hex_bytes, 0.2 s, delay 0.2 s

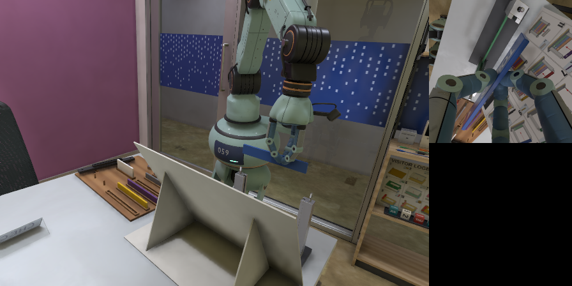R 181 230 563, -1 100 1, -63 0 -78, 1, tips 0 -13 146, 5 4 146, -5 4 146. Base. Camera 491, 2 34 94, 100 -7 0

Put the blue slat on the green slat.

7FB800854800800800E94800800800800800800800800800800800800
